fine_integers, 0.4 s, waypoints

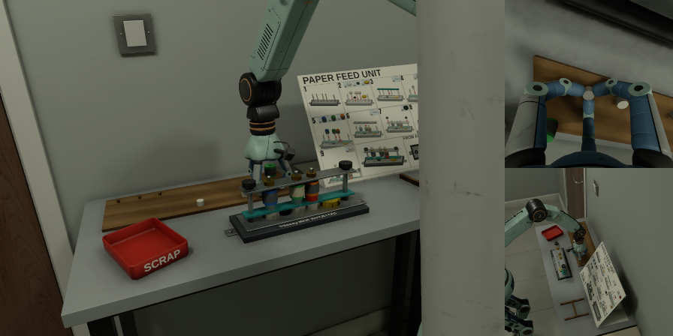R 542 75 8, -1 0 -100, 25 97 -1, 14, tips 0 -15 132, 13 7 132, -13 7 133. Base. Camera -199 371 357, 89 -31 -34, -36 -93 -7
54186,7524,840,-3923,-31097,74,1364,0,-1548,13182,1271,728,13241,-1265,674,13256,0,0,0

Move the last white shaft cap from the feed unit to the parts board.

54196,7521,1172,-3295,-31218,33,3219,0,-2371,13182,2125,1255,13237,-2113,1206,13251,-5,5,0
